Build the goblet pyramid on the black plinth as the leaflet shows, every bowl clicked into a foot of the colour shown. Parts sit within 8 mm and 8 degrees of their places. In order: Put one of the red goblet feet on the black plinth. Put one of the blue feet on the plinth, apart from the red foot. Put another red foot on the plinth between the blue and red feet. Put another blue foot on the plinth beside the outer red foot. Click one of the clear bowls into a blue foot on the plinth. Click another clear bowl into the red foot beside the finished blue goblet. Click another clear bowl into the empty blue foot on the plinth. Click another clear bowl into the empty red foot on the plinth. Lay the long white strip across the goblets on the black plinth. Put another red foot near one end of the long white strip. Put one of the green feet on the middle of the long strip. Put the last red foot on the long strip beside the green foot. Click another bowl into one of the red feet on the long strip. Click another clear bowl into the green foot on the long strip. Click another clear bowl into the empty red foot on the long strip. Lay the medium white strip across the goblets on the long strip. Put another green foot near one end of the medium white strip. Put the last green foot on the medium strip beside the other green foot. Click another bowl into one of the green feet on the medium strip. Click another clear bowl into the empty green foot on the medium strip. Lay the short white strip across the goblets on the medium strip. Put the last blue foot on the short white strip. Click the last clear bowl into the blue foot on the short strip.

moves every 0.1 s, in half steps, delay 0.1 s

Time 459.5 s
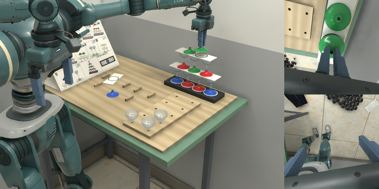C529 R445601439500600500463500407110e376546410 L565640621500600500568500574009e491592626

L504530498
L502524499
L500514500
L498508501500500500521
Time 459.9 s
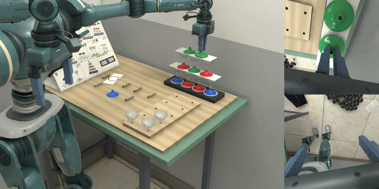C529 R445601439500600500463500407110e376546410 L566645620500600500568500573009e491594625

L500504500
L500502500
hold
hold
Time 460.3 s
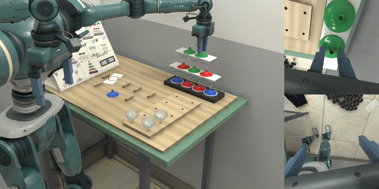C529 R445601439500600500463500407110e376546410 L566646620500600500568500573030e491595625

hold
L500482500
L497466495500502500540
L475468465500508500540e482486523
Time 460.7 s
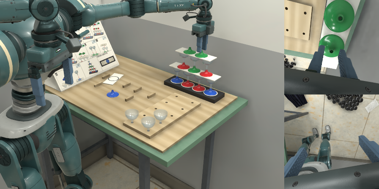C529 R445601439500600500463500407110e376546410 L566644620500600500568500573030e491594625

L453480434500516500540e472492537
L439498417500520500537e469500536
L438514410500520500500
L438532410499520503500
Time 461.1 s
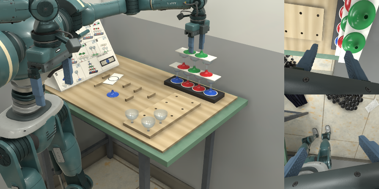C529 R445601439500600500463500407110e376546410 L556641606501600500576499565061e486593631

L439546412499520503500
L440552414498520501500
L441554416500520500500
L442554417500522500500
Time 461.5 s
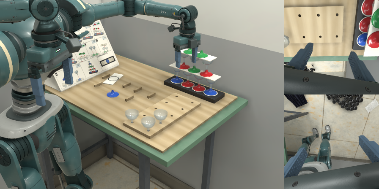C529 R445601439500600500463500407110e376546410 L543650588500600500585500553076e483595634

L443554415498522501500
L444554417498520501500
L442554417498520501500e521512476
L442554417500520500500
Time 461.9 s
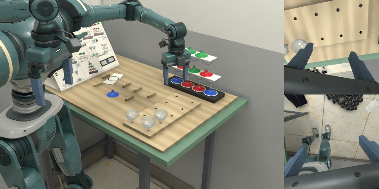C529 R445601439500600500463500407110e376546410 L531662570500600500592500539076e485599631

L444552417500520500500
L445554420501520502500
L449554427500518500500
L466548452500514500500
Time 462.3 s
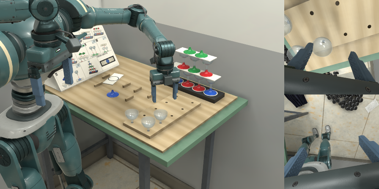C529 R445601439500600500463500407110e376546410 L519674553500600501597500525076e492603623

L485540480498508501500
L498524496
hold
hold
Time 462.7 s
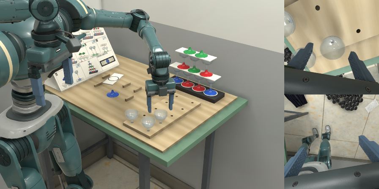C529 R445601439500600500463500407110e376546410 L515681548500600500598500520076e494608618

hold
L502510499
L504520500
L504526500
L502526499500500500468
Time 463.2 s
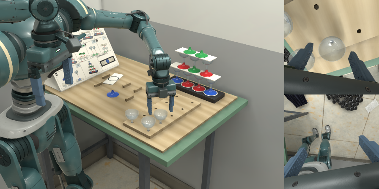C529 R445601439500600500463500407110e376546410 L516683548500600500598500520076e494609618

L500518500
L500508500
hold
L500502500
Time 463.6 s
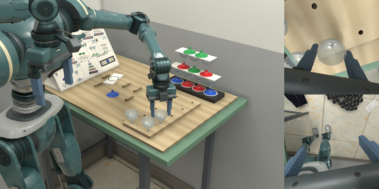C529 R445601439500600500463500407110e376546410 L516686548500600500598500520055e494610617

hold
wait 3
L500486500
L502468504
L509448522
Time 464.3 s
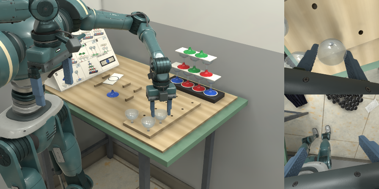C529 R445601439500600500463500407110e376546410 L516686548500600500598500520055e494610617

L517434543
L528434564
L535440577
L536444583
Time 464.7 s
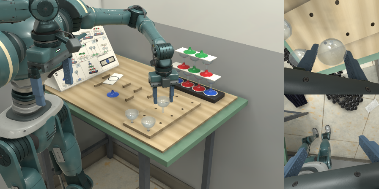C529 R445601439500600500463500407110e376546410 L520673556500600500598500520055e490604625

L537444585
L537444585
L537444585
L536444583
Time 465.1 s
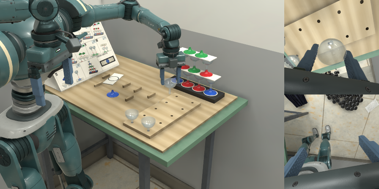C529 R445601439500600500463500407110e376546410 L528661574500600499598500520055e482598635

L536444583
L538444582
L538446582
L538444582
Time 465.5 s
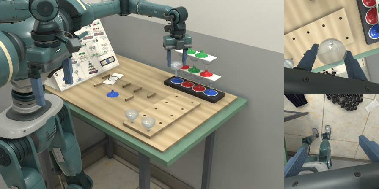C529 R445601439500600500463500407110e376546410 L536649592500600500598500520055e477595640

Re500500500 L536444583e494482505
L537444585
L537444585
L538446582
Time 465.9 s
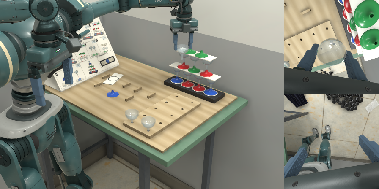C529 R445601439500600500463500407110e376546410 L544636610500600499598500520055e475592641

L537448580
L533462573
L527480561
L517504534
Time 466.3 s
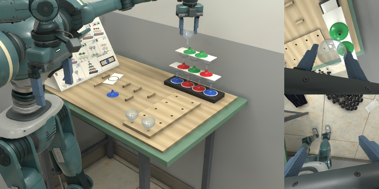C529 R445601439500600500463500407110e376546410 L551626627500600499598501520055e479589638

L508520512
L502518499
hold
hold
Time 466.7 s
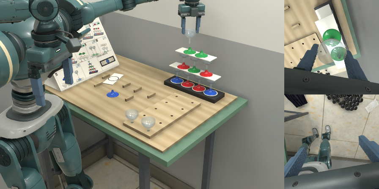C529 R445601439500600500463500407110e376546410 L553628632500600500598500520055e480590637

L500500500
L502502499
L504508498
L505514497
L505516497
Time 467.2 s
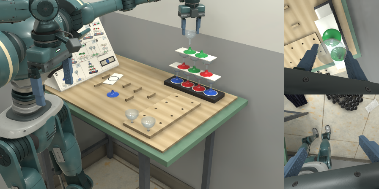C529 R445601439500600500463500407110e376546410 L554629632500600500598500520055e480590637

L502514499
L500512500
L500508500
L500506500
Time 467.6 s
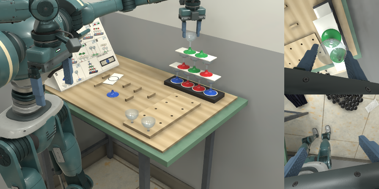C529 R445601439500600500463500407110e376546410 L554632631500600500598500520055e480591637

L500506500
hold
hold
L500506500
L501514502
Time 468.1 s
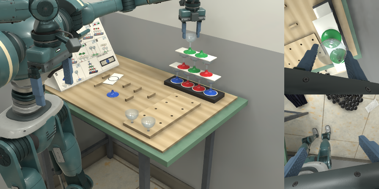C529 R445601439500600500463500407110e376546410 L554633631500600500598500520055e480591637

L501520502
L504528503
hold
hold
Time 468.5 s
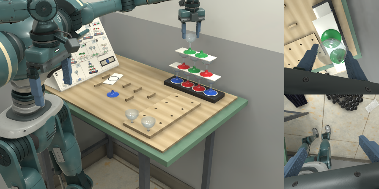C529 R445601438500600500463500407110e376546410 L554633631501600500598499520055e480591637

L502518504
L501508502
L500498500
L500492500
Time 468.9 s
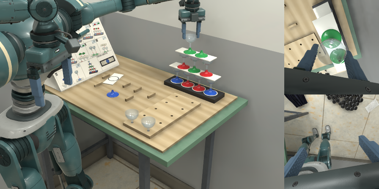C529 R445601438500600500463500407110e376546410 L554633631500600500598500520055e480591637

L500492500
L499494498
hold
hold
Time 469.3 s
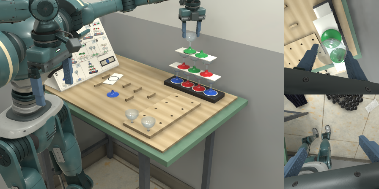C529 R445601439500600500463500407110e376546410 L554632631500600500598500520055e480591637

hold
hold
L499504503
L499508503
L500508500
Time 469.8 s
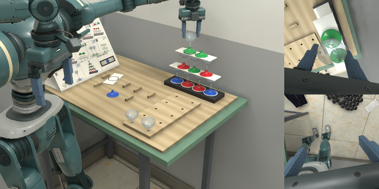C529 R445601439500600500463500407110e376546410 L554632631500600500598500520055e480591637

L500506500500502500519
hold
L500502500500500500500
hold
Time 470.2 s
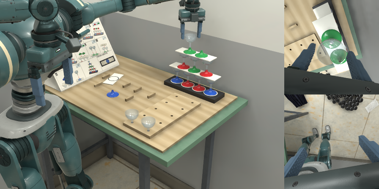C529 R445601439500600500463500407110e376546410 L554633631500600500598500519071e480591637

hold
hold
L500484500
L495466496
L478458475500500500503
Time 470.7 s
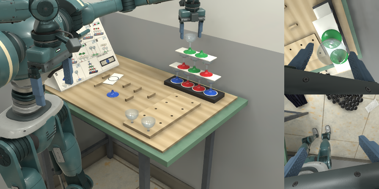C529 R445601439500600500463500407110e376546410 L554632631500600500598500520074e480591637

L458464449
L441484429
L431506418
L430528417
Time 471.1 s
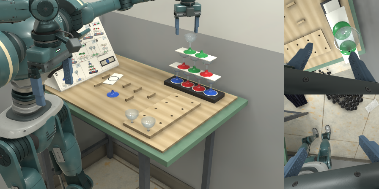C529 R445601439500600500463500407110e376546410 L546625622501600500598499520077e476590640

L433544418
L435554421
L436558423
L437560422
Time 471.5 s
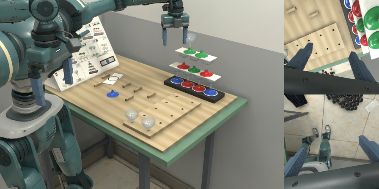C529 R445601439500600500463500407110e376546410 L532633605501600501598499520077e469592645

L437560422
L437560422
L436560423
L437558422e524506485
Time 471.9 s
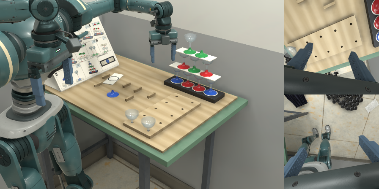C529 R445601439500600500463500407110e376546410 L518646588500600500598500520077e469593645

L438558424e532508479
L438556424e536514475
L438556424e544524464
L437558422e551524456
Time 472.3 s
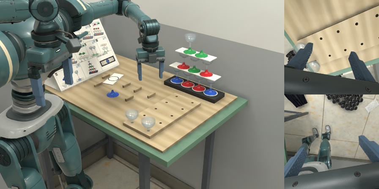C529 R445601439500600500463500407110e376546410 L505658572500600500598500520077e475596641

L437558425e552530448
L440556427
L445556432
L464552456
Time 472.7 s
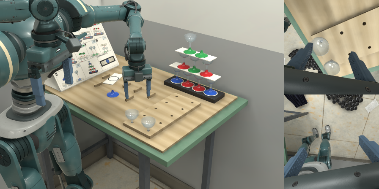C529 R445601439500600500463500407110e376546410 L491671555500600500598500520077e487602630

L485542483
L498524496
hold
hold
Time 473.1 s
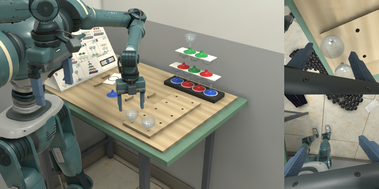C529 R445601439500600500463500407110e376546410 L486680550500600500598500520077e490608623

hold
L501512502
L503526501
L503532501
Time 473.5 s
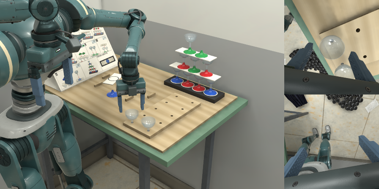C529 R445601439500600500463500407110e376546410 L486681550500600500598500520077e490609623

L502528499500500500467
L500518500
L500508500
hold
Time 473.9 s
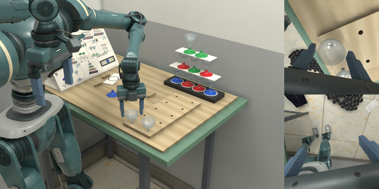C529 R445601439500600500463500407110e376546410 L487686549500600500598500520061e490611622

hold
hold
hold
L500484500
L502466504
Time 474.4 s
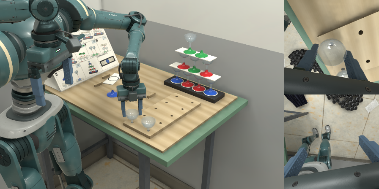C529 R445601439500600500463500407110e376546410 L487686549500600500598500520055e490611622

L518448518
L538438534
L555440550
L565446561
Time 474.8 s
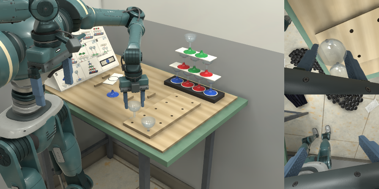C529 R445601439500600500463500407110e376546410 L491676553500600500598500520055e488606627

L570450563
L570450563
L570450563
L571450565
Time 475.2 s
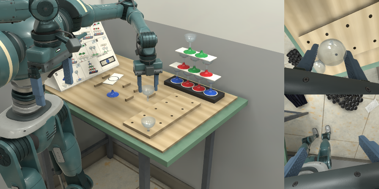C529 R445601439500600500463500407110e376546410 L505665566499600500598501520055e480599637

L570450565
L570450565
L570450563
L570450563
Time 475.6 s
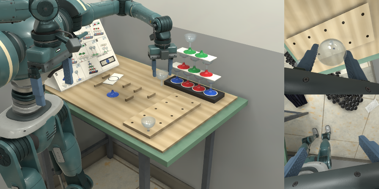C529 R445601439500600500463500407110e376546410 L520654580500600500598501520055e475595641

L571450565
L570450565e511486495
L569450564e515486490
L570450563e520488483
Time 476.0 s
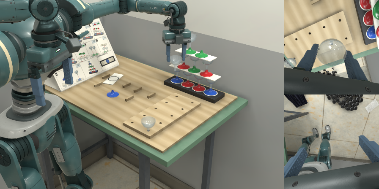C529 R445601439500600500463500407110e376546410 L536643594499600499598501520055e476593640

L570450563e526490476
L571450565e532488470
L571452565e539484462
L570454563e540478455
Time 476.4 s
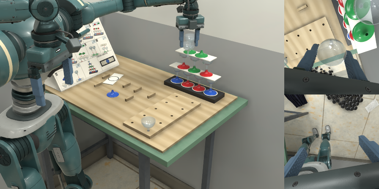C529 R445601439500600500463500407110e376546410 L551633608499600499598501520055e482590635

L564466555
L552482545
L532506527
L512522510
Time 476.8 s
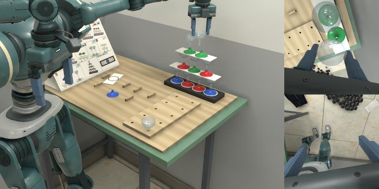C529 R445601439500600500463500407110e376546410 L564625620499600499598501520055e491586625

L501520502
L500508500
hold
hold
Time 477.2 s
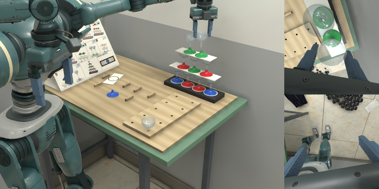C529 R445601439500600500463500407110e376546410 L565628621500600500598500520055e491587624

L503508496
L506514495
L504516495
L502514499
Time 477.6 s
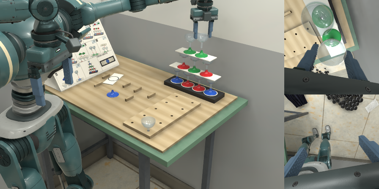C529 R445601439500600500463500407110e376546410 L566630620500600500598500520055e492588624

L500512500
L500508500
L500506500
L500506500
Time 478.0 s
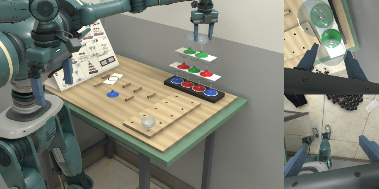C529 R445601439500600500463500407110e376546410 L566632620500600500598500520055e492589624

hold
hold
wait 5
L501508502
L501514502
